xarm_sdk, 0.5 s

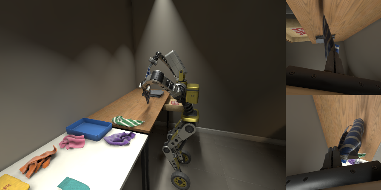R 472 -223 1312, 52 30 -80, -82 -10 -57, 2. L 419 66 1101, 32 -83 -46, 92 16 35, 2. Base. Camera -61 1247 1430, 38 -88 -29, -92 -38 -3
right.set_servo_cartesian([472.1, -222.5, 1312.4, -144.5, 11.0, -75.5])
right.set_gripper_position(15)
left.set_servo_cartesian([418.7, 66.0, 1100.8, 143.0, 54.8, 68.4])
left.set_gripper_position(15)
base.move(0.0, 0.0, 0.0)

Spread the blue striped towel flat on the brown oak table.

right.set_servo_cartesian([496.2, -231.6, 1269.8, -142.1, 15.3, -78.3])
right.set_gripper_position(4)
left.set_servo_cartesian([456.1, 106.4, 1137.3, 142.8, 38.8, 73.9])
left.set_gripper_position(0)
